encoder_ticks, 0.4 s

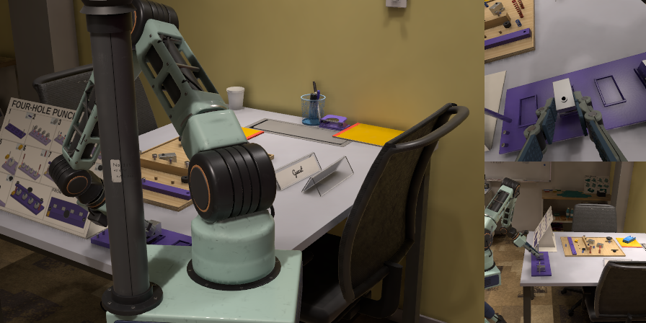R joints -34 52 23 109 -92 61 -28, 485 282 64, 65 -30 -70, -42 -91 -1, 29. Torso joints 337. Base. Camera -973 -153 762, 93 13 -34, 13 -99 -2
1656,2641,2311,3292,1002,2737,1725,29,337,0,0,2048

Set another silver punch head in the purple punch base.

1641,2673,2305,3282,975,2775,1754,20,338,0,0,2048
